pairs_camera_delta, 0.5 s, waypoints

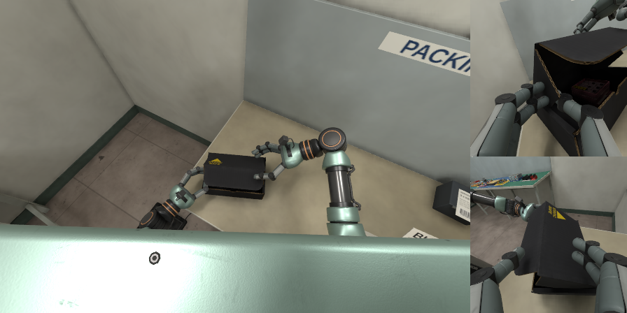R 76 27 667, -85 28 44, 4 -80 60, 75, tips 0 -47 145, 12 45 146, -12 45 147. L -113 65 741, 63 -67 39, 73 68 0, 5, tips 0 11 146, 12 -14 149, -12 -6 146. Base. Head 2 62. Camera 1593, 0 -47 -88

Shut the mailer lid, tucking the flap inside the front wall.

R: position x=-39 y=+7 z=+17 rotation rx=+0.1 ry=+0.0 rz=+0.0 grip=+1 thumb thumb_x=+0 thumb_y=-1 thumb_z=+0 index index_x=+0 index_y=+0 index_z=+0 middle middle_x=+0 middle_y=+1 middle_z=-1 | L: position x=+0 y=+3 z=+3 rotation rx=-0.3 ry=-0.2 rz=+1.3 grip=-5 thumb thumb_x=+0 thumb_y=-15 thumb_z=-7 index index_x=+0 index_y=+20 index_z=-8 middle middle_x=+0 middle_y=+10 middle_z=-4 | base forward=+0 left=+0 turn_left=+0.0
